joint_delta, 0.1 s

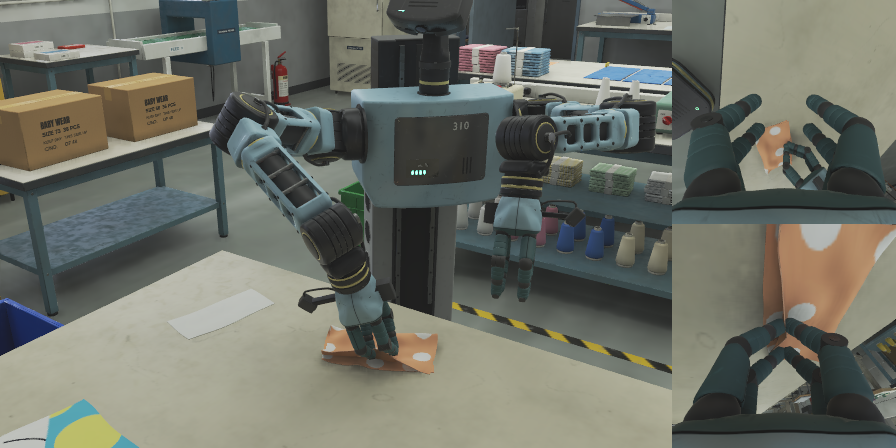R joints -64 139 47 79 -42 68 35, 530 -219 28, -10 35 -93, -94 27 20, 0, tips 18 -4 131, 19 6 132, -19 5 132, -19 -4 132. L joints 102 12 -90 75 88 -79 -144, 567 -32 132, 31 -16 -94, 83 -44 34, 46, tips 18 31 131, 19 -31 131, -19 -31 131, -19 31 131. Torso joints 562. Camera 1412 -423 593, -92 14 -37, 16 99 -2

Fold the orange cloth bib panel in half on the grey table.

R487511507479512520484500t501529480i500460467m500461467r500539467 L500500500500500500500499t500500500i500499500m500500500r500500500
